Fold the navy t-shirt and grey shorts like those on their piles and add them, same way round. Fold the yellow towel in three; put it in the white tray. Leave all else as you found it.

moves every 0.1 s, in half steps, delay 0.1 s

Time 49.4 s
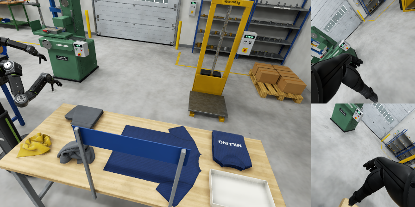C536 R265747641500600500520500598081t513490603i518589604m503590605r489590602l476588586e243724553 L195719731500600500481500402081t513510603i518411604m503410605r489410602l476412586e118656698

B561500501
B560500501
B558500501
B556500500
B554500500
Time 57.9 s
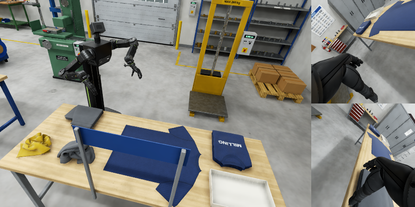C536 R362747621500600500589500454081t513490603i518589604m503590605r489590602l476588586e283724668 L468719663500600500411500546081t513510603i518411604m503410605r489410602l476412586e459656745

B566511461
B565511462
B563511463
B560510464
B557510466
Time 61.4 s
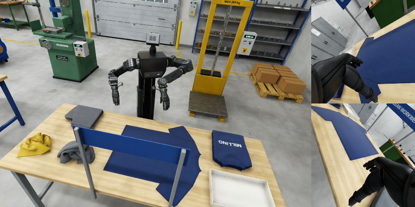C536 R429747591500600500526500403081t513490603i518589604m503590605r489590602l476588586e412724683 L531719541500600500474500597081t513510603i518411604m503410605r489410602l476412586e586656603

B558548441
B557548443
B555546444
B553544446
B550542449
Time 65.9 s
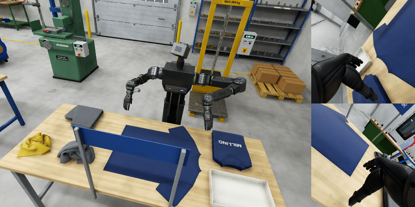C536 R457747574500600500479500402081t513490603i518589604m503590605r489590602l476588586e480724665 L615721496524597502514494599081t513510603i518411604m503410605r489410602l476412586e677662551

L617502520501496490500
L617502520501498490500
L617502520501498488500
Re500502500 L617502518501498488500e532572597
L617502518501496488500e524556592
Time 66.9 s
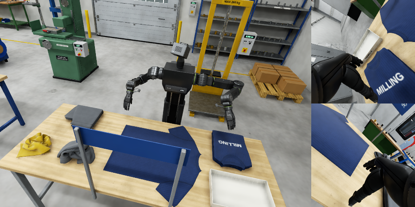C536 R457747574500600500479500402081t513490603i518589604m503590605r489590602l476588586e480724665 L660722502536593504509492599081t513510603i518411604m503410605r489410602l476412586e690682586

L540500505e502494526
L520500504e499496510
hold
hold
hold
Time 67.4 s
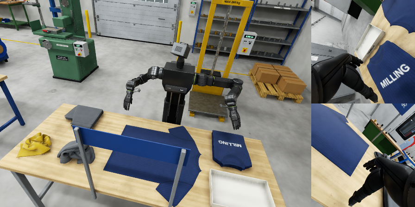C536 R457747574500600500479500402081t513490603i518589604m503590605r489590602l476588586e480724665 L667722503538592504508492599081t513510603i518411604m503410605r489410602l476412586e690681589

hold
hold
L498498502
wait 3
B498496500
B492486500
B484472500
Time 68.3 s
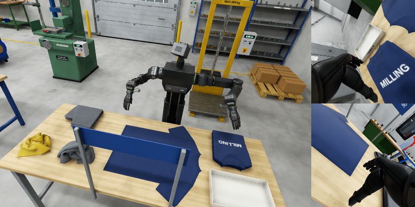C536 R456747575500600500479500402081t513490603i518589604m503590605r489590602l476588586e478724667 L666723504538592505508492599081t513510603i518411604m503410605r489410602l476412586e689681591

B478460500
B475454501
B476456501
B481465500
B489479500
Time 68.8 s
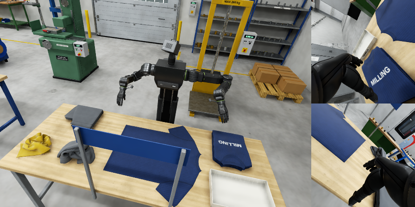C536 R436747592501600499479500402081t513490603i518589604m503590605r489590602l476588586e460724682 L645720522539592504508493599081t513510603i518411604m503410605r489410602l476412586e671681606

hold
hold
hold
hold
hold
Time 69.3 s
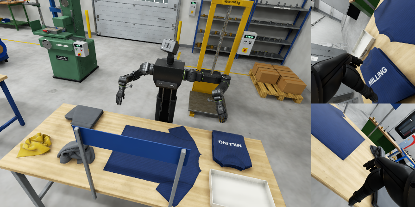C536 R436747592500600500479500402081t513490603i518589604m503590605r489590602l476588586e459724683 L646722521538592504508492599081t513510603i518411604m503410605r489410602l476412586e669681607

L493494505500500500500
hold
hold
hold
hold
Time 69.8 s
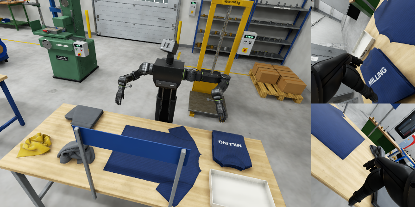C536 R436747592500600500479500402081t513490603i518589604m503590605r489590602l476588586e458724683 L646722522538592505508492599081t513510603i518411604m503410605r489410602l476412586e669681607

hold
hold
R498496502 L498494502
R500482500e500482500 L500482500e500482500
R500462500e500464500 L500462500e500464500
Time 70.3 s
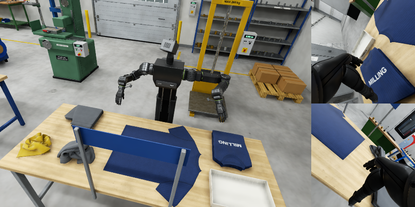C536 R435746592500600500479500402081t513490603i518589604m503590605r489590602l476588586e458724683 L645721522538592505508492599081t513510603i518411604m503410605r489410602l476412586e669681607

R500444500e498446500 L500444500e500448500
R500436502e498440500 L500434502e500440500
R500436502e498440500 L498434502e500440500
R500444502e502442500 L498444502e500442500
R500462500e504456500 L500462500e500454500
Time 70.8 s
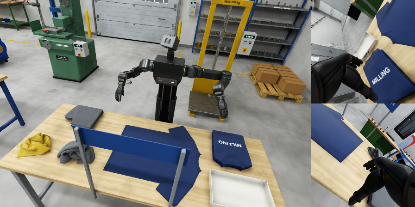C536 R436735592500600500479500402081t513490603i518589604m503590605r489590602l476588586e458713683 L645709522538592505508492599081t513510603i518411604m503410605r489410602l476412586e669670607

L500480500
hold
hold
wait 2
L494500501500500502500
L482506498499498510500
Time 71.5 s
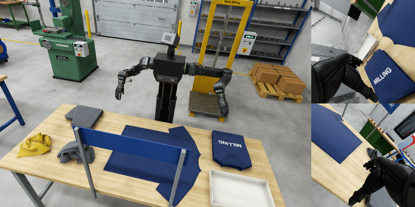C536 R436733592500600500479500402081t513490603i518589604m503590605r489590602l476588586e458710683 L646707522538592505508492599081t513510603i518411604m503410605r489410602l476412586e669667607

L462514497500496518500
L440524495501494530500e502482480
L418532495504492543500e500476472
L394542499509488557500e499476464
L369548505514480569500e498480456
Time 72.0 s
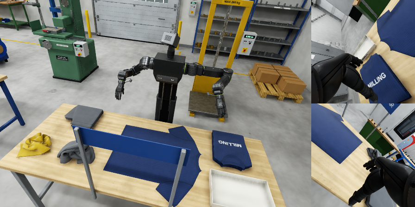C536 R436732592500600500479500402081t513490603i518589604m503590605r489590602l476588586e459710683 L636711521522597507506492599081t513510603i518411604m503410605r489410602l476412586e669664603

Re500496500 L346554515523472582500e495484447
L327556527532462593500e493492439
L310556540547452603500e490502435
L301548551563440610500
L296540560580428615500
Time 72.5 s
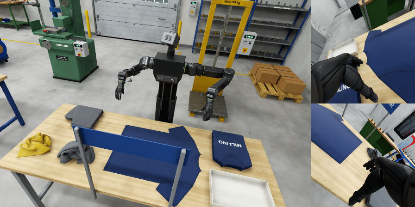C536 R436733592500600500479500402081t513490603i518589604m503590605r489590602l476588586e459709684 L602722526463590523494473596081t513510603i518411604m503410605r489410602l476412586e667663591

Re498500500 L299528567598416617500e478544434
L311518568618406617500e473566441
L326512563638394617500e474586456
L343512554660382616500e473602469
L378514538671380607500e473608490
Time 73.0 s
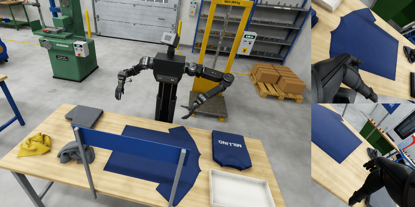C536 R436733592500600500479500402081t513490603i518589604m503590605r489590602l476588586e458709684 L563725538403516520495412546081t513510603i518411604m503410605r489410602l476412586e662674580

L410516516683376606500e473612510
L444508477695366613500
L488500431702352626500e470612546
L537506399703340634500
L581530401697336638500
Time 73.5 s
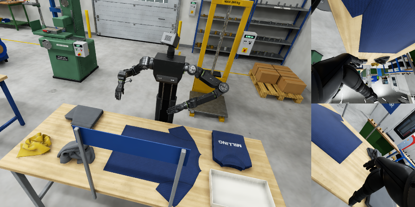C536 R436732592500600500479500402081t513490603i518589604m503590605r489590602l476588586e458709684 L550724532437482424568439458081t513510603i518411604m503410605r489410602l476412586e657695584

L611562429685336633500e473586578
L623588473670344623500
L621604515653352610500
L610604550634362594500e481550585
L594596570618376579500e481540581
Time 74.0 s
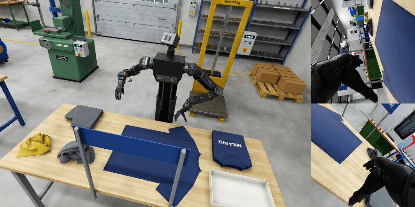C536 R436733592500600500479500402081t513490603i518589604m503590605r489590602l476588586e458710684 L572740522511571430586529542081t513510603i518411604m503410605r489410602l476412586e653708599

L575580581599392563500
L559562579582410547500
L544546568563428534500
L530530551544450520500
L517518532527470510500
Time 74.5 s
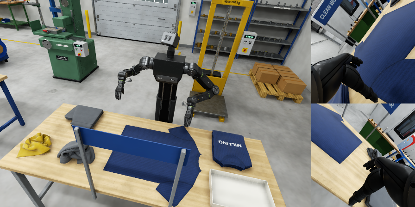C536 R436732592500600500479500402081t513490603i518589604m503590605r489590602l476588586e458710684 L586755537503600491530507595081t513510603i518411604m503410605r489410602l476412586e651712611

hold
hold
hold
hold
hold
hold
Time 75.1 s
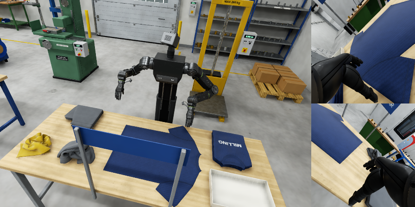C536 R436733592500600500479500402081t513490603i518589604m503590605r489590602l476588586e458710684 L587757541500600500521500598081t513510603i518411604m503410605r489410602l476412586e650713611

hold
L502500500
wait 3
R505510490t500502501i500498501m500497500r500497500l500498501e488492499 L500504502t500498501i500502501m500503500r500503500l500502501
R510522477t500508501i500492501m500492500r500492500l500494503e476488496 L499508506t500492501i500508501m500508500r500508500l500506503
R520538460t500511501i500488501m500488500r500488500l500492504e472498481 L497516512t500489501i500512501m500512500r500512500l500508504
R527552444t500512500i500488500m500488500r500488500 L495522516t500488500i500512500m500512500r500512500
R534564431t500511500i500489500m500488500r500488500l501494503 L494528518t500488500i500511500m500512500r500512500l500506503
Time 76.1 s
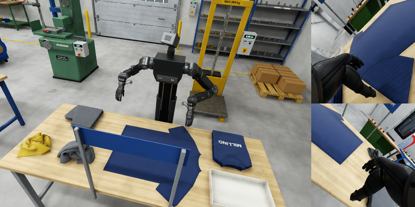C536 R438737587500600500479500402063t513501605i518576606m503578605r490577602l476580590e455709681 L587759542500600500521500598063t513499605i518423605m503422605r490422602l476420590e650713613

R539574423t500502500i500500499m500499500r500494500l501493502 L494530520t500495500i500502500m500502500r500506500l500507502
R541578417t500511500i500495500m500496500r500494500l500491501 L492532521500498502500t501483499i500509500m500505500r500504500l501507501
R542580413t500503500i500498500r500498500l500498500 L492534523t500498500i500500499m500501500
R544582413t500504500i500495500m500495500r500498500l500498499 L492534523t500487499i500507500m500505500
R544582413t500507500i500496500m500498500r500499500l500499500 L494536524t499505500i500499500m500501500
